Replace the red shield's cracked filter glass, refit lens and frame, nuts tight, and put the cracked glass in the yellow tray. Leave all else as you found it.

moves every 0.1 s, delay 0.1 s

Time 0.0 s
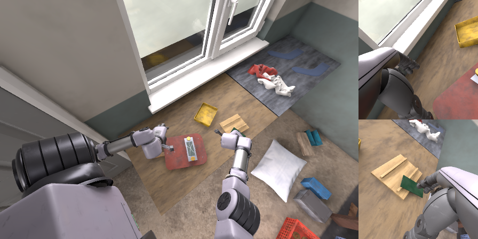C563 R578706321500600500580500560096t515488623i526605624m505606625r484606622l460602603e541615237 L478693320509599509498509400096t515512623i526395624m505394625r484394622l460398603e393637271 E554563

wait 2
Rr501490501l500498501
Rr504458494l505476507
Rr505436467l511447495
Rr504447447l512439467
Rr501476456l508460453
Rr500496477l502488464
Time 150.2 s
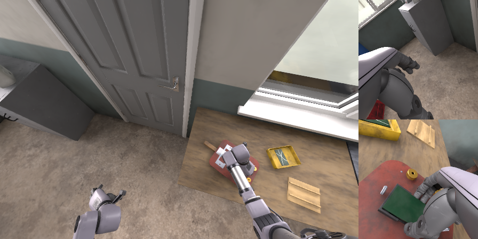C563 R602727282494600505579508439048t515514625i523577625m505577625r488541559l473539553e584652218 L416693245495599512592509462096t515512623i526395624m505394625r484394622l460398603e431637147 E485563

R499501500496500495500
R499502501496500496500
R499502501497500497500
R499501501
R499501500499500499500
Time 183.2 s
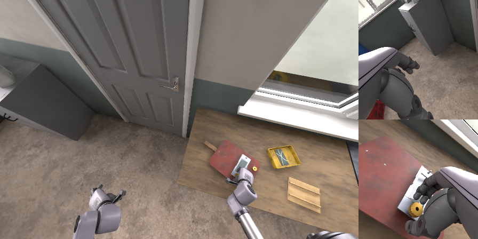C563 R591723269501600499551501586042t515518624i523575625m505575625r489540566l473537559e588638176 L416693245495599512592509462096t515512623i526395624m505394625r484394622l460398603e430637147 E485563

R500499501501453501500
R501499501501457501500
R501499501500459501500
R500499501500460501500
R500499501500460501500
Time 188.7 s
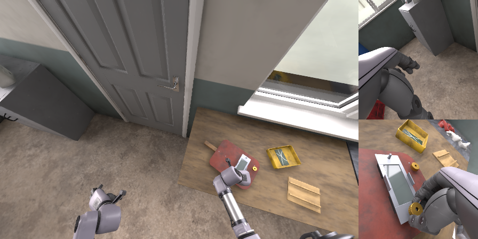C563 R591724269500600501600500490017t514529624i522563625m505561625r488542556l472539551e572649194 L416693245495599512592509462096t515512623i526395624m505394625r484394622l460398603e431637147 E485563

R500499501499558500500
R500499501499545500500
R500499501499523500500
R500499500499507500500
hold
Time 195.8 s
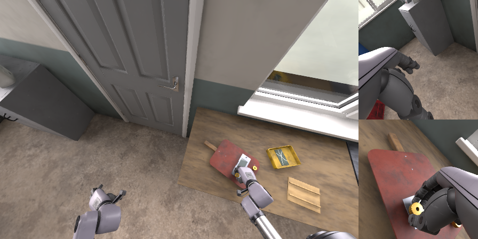C563 R591724270500600499508500600018t515530624i522563625m505563625r488543555l472540551e599634177 L416693245495599512592509462096t515512623i526395624m505394625r484394622l460398603e431637147 E485563

R499502499500553500500
R500502499500557500500
R500502499500557499500
R499502499500558499500
R499502498500558499500
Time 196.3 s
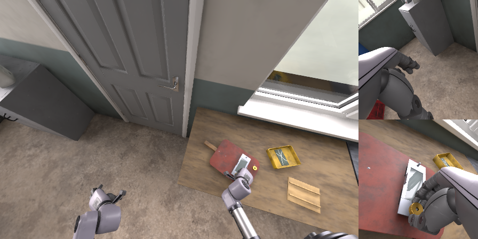C563 R591724270500600500586500551018t515530624i522563625m505563625r488543555l472540551e579644182 L416693245495599512592509462096t515512623i526395624m505394625r484394622l460398603e431637147 E485563

R499502498499558500500
R499501498499557500500
R499501499499558500500
R499500499499558500500
R500499499498545500500
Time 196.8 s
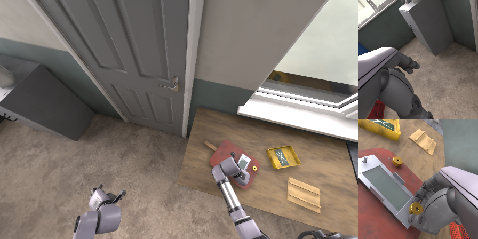C563 R591724270501600502587500451018t515530624i522563625m505562624r488543555l472540551e572652203 L416693245495599512592509462096t515512623i526395624m505394625r484394622l460398603e431637147 E485563

R500499499498524500500
hold
hold
hold
Rt502510497i500494498m500496498
R500500499500501500500t500499500i500499500m500499500
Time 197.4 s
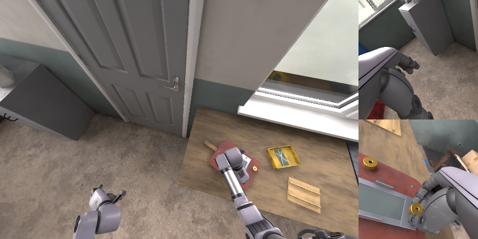C563 R591724269501600500560499420018t515530624i522563625m505563625r488543555l472540551e576653212 L416693245495599512592509462096t515512623i526395624m505394625r484394622l460398603e431637147 E485563

Ri500501500m500501500
R500499500500500500500
Rt500500499i500501500m500501500
R500500500500497500500t500499500i500501500m500502500
R500500500500478500500t500496500i501505500m500505500r500500501
R500500500500456500500t501491501i501509500m500510500r500498505l500499504
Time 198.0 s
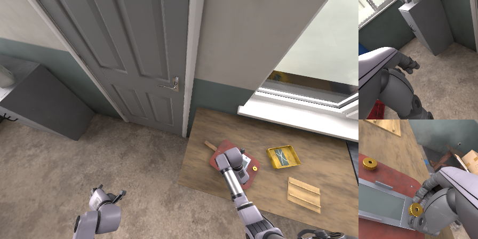C563 R591723269501600500561499421023t515527624i522565626m505565625r488543555l472540551e576653212 L416693245495599512592509462096t515512623i526395624m505394625r484394622l460398603e431637147 E485563

R499500499499445500500i501509500m500510500r500498507l501498505
R499500499499443500500t500495500m500506500r500498508l501498506
R500500500500443500500l500499505
R500500499501443500500r500500504
R500500499501442500500r500500502l500500502
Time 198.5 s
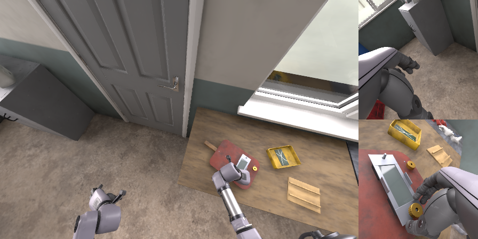C563 R591724270500600499600500500041t515519624i523575626m505575625r489540564l473537557e572649193 L416693245495599512592509462096t515512623i526395624m505394625r484394622l460398603e431637147 E485563

R500499499501442500500
R500499500501444500500
R500499500501443501500
R500500500500446501500
R500499500500448501500
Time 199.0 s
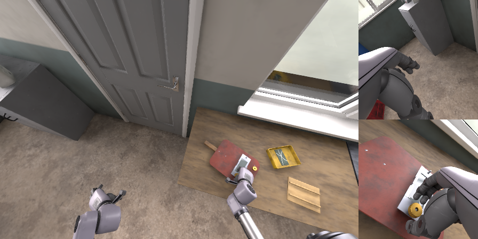C563 R591724269501600499551500586041t515519624i523575626m505575625r489540566l473537559e588638177 L416693245495599512592509462096t515512623i526395624m505394625r484394622l460398603e430637147 E485563

R500499501501453501500
R501499501501457501500
R501499500500460500500
R500499500500460500500
R500499501499460501500
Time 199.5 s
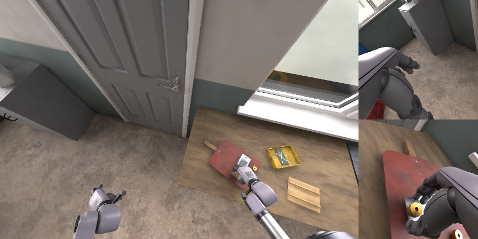C563 R592724269502600500470501595041t515519624i523575626m505575625r489540566l473537559e608630180 L416693245495599512592509462096t515512623i526395624m505394625r484394622l460398603e430637147 E485563

R500500501499458501500
R500499501499455501500
R499499500499451501500
R499498501499446501500
R499498502498445501500
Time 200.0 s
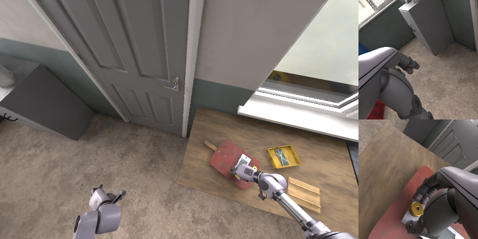C563 R592724269502600501411502545041t515519624i523575626m505575625r489540566l473537559e626624198 L416693245495599512592509462096t515512623i526395624m505394625r484394622l460398603e431637147 E485563

R499499501498443501500
R499500500498443501500
R500500500498443500500
R500499501498443500500
R500499501498443499500
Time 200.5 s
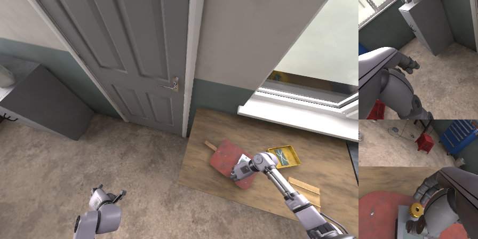C563 R591724269501600501415501448041t515519624i523575626m505575625r489540566l473537559e617636215 L416693245495599512592509462096t515512623i526395624m505394625r484394622l460398603e431637147 E485563

R499500501499444499500
R498499500498461499500
R498499500498483499500
hold
hold
